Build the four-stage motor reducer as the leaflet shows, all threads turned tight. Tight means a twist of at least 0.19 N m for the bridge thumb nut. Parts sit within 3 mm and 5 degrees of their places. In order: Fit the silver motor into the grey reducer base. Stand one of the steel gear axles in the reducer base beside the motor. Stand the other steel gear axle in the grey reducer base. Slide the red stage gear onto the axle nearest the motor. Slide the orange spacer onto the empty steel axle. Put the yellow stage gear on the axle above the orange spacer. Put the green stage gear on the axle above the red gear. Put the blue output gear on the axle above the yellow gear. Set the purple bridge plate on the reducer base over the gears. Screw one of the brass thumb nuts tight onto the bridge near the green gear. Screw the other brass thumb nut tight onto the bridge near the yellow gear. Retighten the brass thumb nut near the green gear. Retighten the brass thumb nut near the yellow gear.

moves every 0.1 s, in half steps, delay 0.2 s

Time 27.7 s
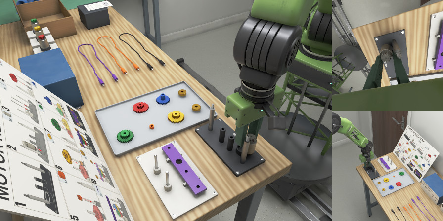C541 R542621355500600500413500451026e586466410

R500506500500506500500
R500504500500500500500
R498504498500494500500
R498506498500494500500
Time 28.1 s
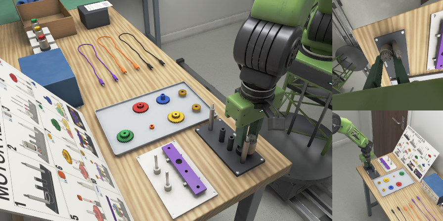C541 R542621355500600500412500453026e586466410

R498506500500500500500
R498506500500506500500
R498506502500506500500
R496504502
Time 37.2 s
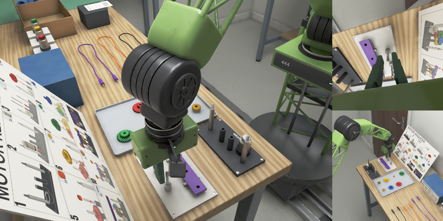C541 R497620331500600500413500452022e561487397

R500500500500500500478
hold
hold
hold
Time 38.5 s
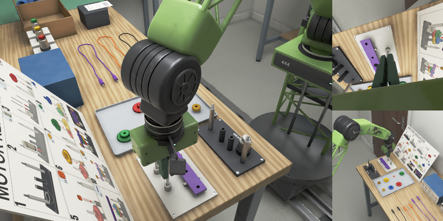C541 R497617331500600500413500452005e561487398

R545448531
R563456545
R573470550
R577480554
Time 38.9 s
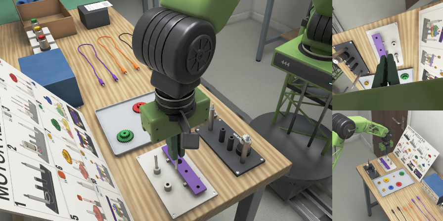C541 R503607335500600499413500452005e567479403

R577484554
R577492556
R577500554
R569514547
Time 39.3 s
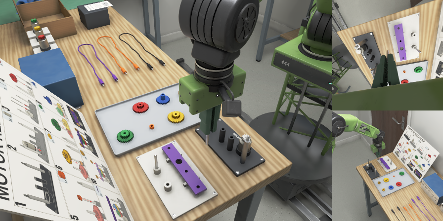C541 R520603347500600499413499452005e579467413

R555528539
R531530523
R510520508
R500510500
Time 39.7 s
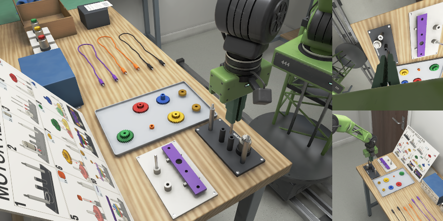C541 R534607357500600500413500452005e587461418

R500504500
hold
hold
hold
R500502498
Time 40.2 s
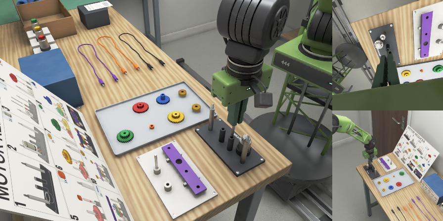C541 R534609357500600500413500452005e586462417

R500506498
R500508500
R500510502
R500510500
R500510498
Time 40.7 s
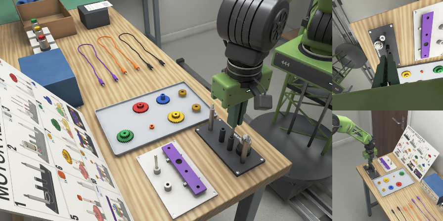C541 R534610357500600500413500452005e586462417

R500510500
R500510500
R500510500
R500510500
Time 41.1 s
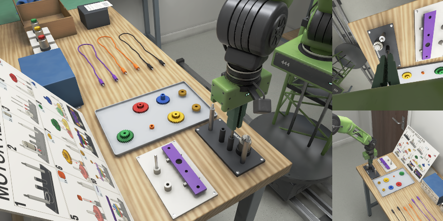C541 R534612357500600500413500452005e585463416

R500512500
R500510500
R500506500
hold
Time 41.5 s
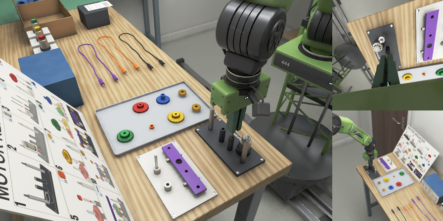C541 R534614357500600500413500452005e584464415

R500502500
hold
R500502500500500500510
hold
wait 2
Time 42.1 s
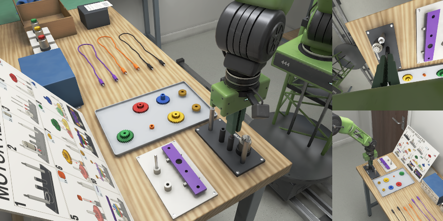C541 R534615357500600500413500452005e584464414

hold
hold
R500488500
R500476500
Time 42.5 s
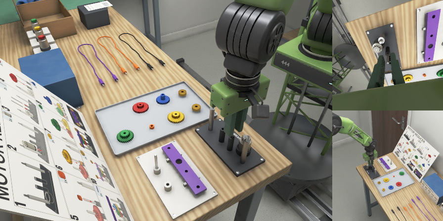C541 R534615357500600500413500452016e584464414

R500464500
R494460498500500500506
R468458489
R438462479
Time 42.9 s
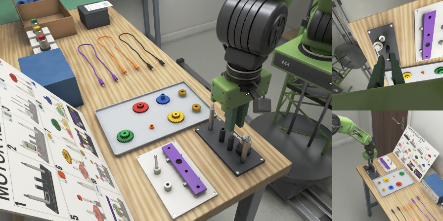C541 R534611357500600500413500452016e586462416

R413480470
R405496466
R401510464
R403516466
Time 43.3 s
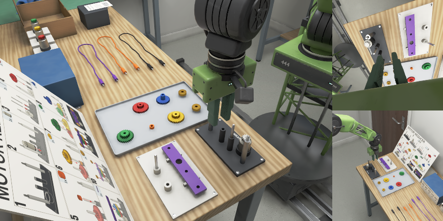C541 R522603353500600500413500452022e582464417

R407522468
R413530470
R433536475
R456536485
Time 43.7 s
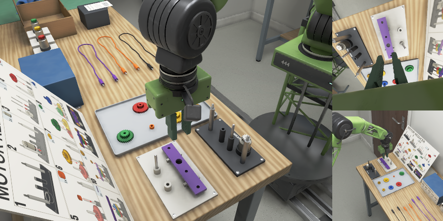C541 R501606345501600500413500452022e568475410

R480522492
hold
hold
R500500500
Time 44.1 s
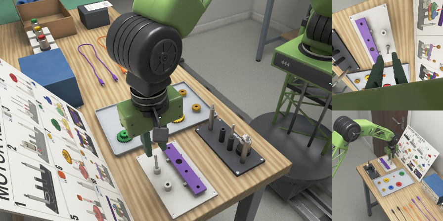C541 R490613342501600500413500452022e560483406

hold
hold
hold
R500518500
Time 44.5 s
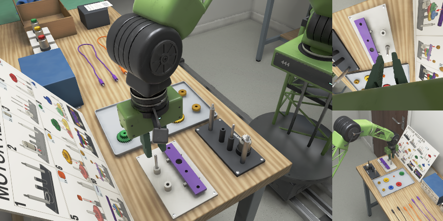C541 R490613342500600500413500452022e560483406

R500534500
R498536500
R500524500
R500516500
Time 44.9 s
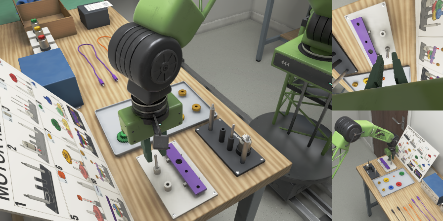C541 R490616341500600500413500452022e558484405

R500512500
hold
hold
R500500500500500500478
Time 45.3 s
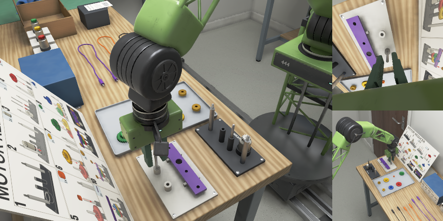C541 R490621342500600500413500452022e557486404

hold
hold
hold
hold
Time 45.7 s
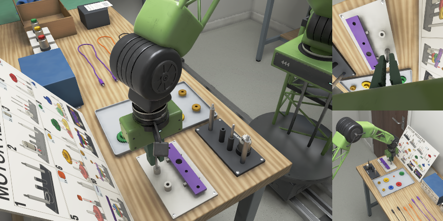C541 R490621342500600500413500452006e557486404

hold
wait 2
R500488500
R500476500
R500464500
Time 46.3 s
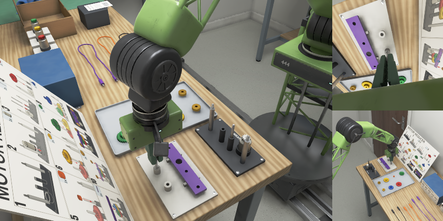C541 R490621342500600500413500452005e557486404

R504458502
R524450513
R549448527
R569456539
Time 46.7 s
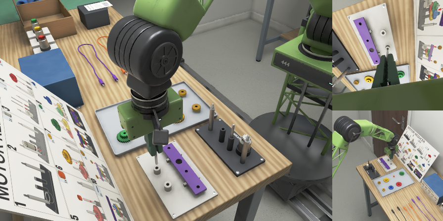C541 R491612342500600500413500452005e559483406

R577470544
R581480546
R583484546
R583492546
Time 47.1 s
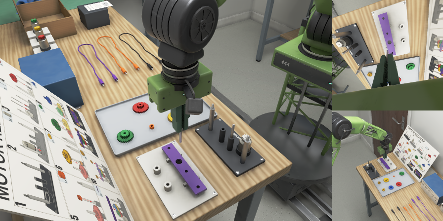C541 R504605349500600499413499452005e571471413

R583500546
R573516540
R559526533
R532528517
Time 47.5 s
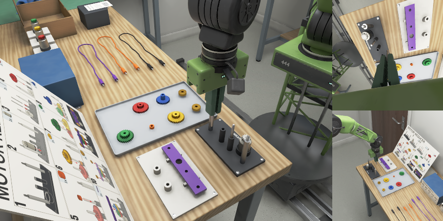C541 R524603360500600499413499452005e582462421

R510520506
R500512500
hold
hold
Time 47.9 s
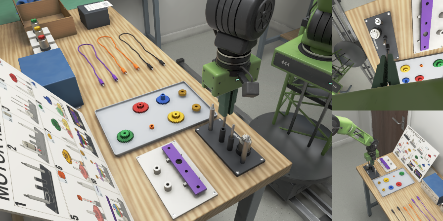C541 R530608364500600500413500452005e585460422

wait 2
R500502500
R500506500
R500510500
R500510500
R500510500
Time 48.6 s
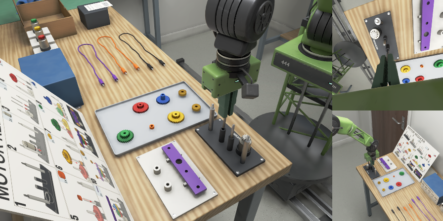C541 R530609364500600500413500452005e584461421

R500510500
R500512500
R500512500
R500510500
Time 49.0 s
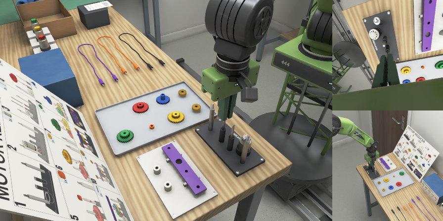C541 R530611364500600500413500452005e583462420

R500510500
R500510500
R500510500
hold
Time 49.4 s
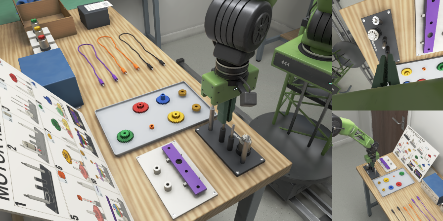C541 R530614364500600500413500452005e582463419

hold
R500502500502500500510
hold
R500502498500500500500
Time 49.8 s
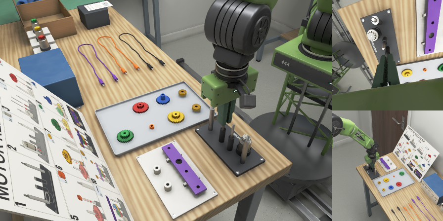C541 R530615364500600499413500452005e582463418

hold
hold
hold
hold
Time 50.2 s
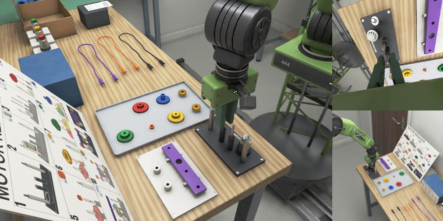C541 R530615364500600500413500451016e581464418

hold
R500488500
R500474500
R500462502
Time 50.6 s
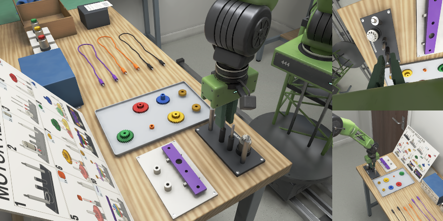C541 R530615364500600500413500452016e581464418

R496458504500500500515
R472462519
R445472535
R425488548
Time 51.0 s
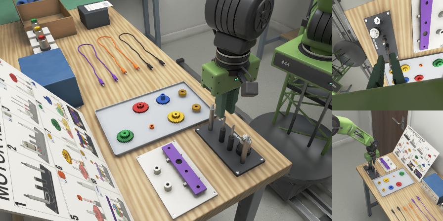C541 R530608364500600500413500452018e585460422

R421502552
R417512552
R417516552
R419520554
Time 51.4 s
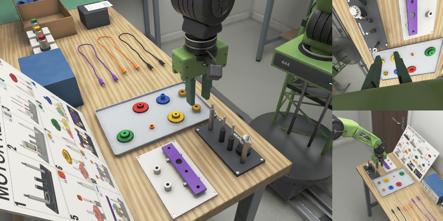C541 R515605373500600500413500451031e578461428

R419522552
R419526552
R421528550
R425532550
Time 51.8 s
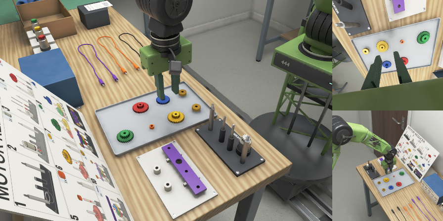C541 R498609385500600500413500451031e566465432

R431536546
R447538535
R464534521
R484520508
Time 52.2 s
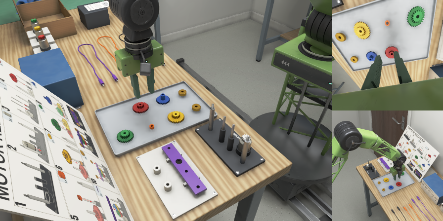C541 R480617397501600500413500452031e554472436

hold
hold
hold
hold
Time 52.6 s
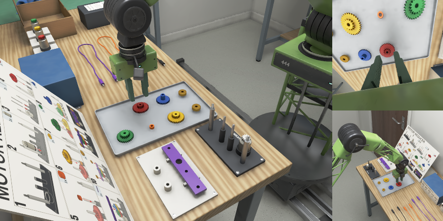C541 R476620398500600500413500451031e549475436

R502518502
R502534502
R500536500
R502526500
R502518500
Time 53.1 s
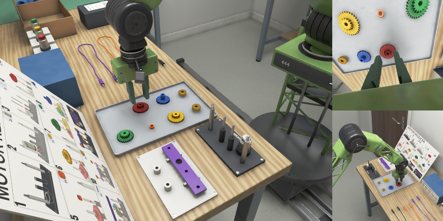C541 R477623399500600500413500451031e547477435

R500512500
hold
hold
R500500500500500500469
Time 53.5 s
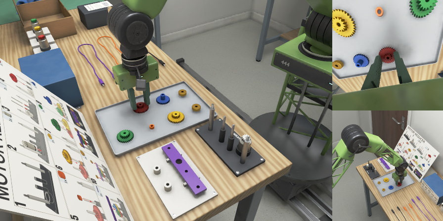C541 R477628399500600500413500451031e545479434

hold
hold
hold
hold
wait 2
